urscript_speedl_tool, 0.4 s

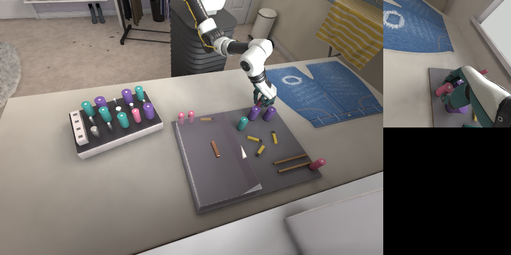R 350 560 549, 0 100 1, 95 0 -32, 16, tips 15 32 124, 24 65 125, 6 61 125, -10 40 62, -21 39 56. Base. Camera 621, 6 82 57, 100 -8 0

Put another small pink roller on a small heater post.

speedl(in_tool([-0.100, -0.154, -0.103, -0.01, -0.01, 0.09]), a=5)
rq_move(252)
set_thumb([0.002, -0.003, 0.001])
set_index([0.002, 0.005, 0.003])
set_middle([-0.002, 0.003, 0.001])
set_ring([0.000, -0.001, -0.009])
set_little([-0.002, 0.000, -0.004])
set_base([0.000, 0.000, 0.000])
